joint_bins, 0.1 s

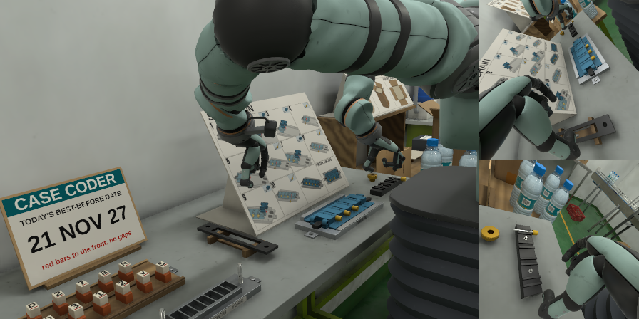R joints 109 31 -130 115 -90 79 18, 310 -195 66, 13 -12 -98, -70 -72 0, 33, tips 12 8 92, 13 71 93, 6 37 62. L joints 44 97 -55 126 124 -46 -30, 352 271 152, 0 -1 -100, -34 94 -1, 33, tips 13 -8 92, 13 -71 92, 5 -37 62. Torso joints 311. Base. Camera -141 850 395, 66 -71 -25, -74 -67 -5

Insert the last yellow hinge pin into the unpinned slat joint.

130 138 122 142 106 128 116 105 128 128 128 128 128 128 128 128 128 129 129 129 129 129 127 129 106 128 128 128 128 128 128 128 128 128 126 128 128 128
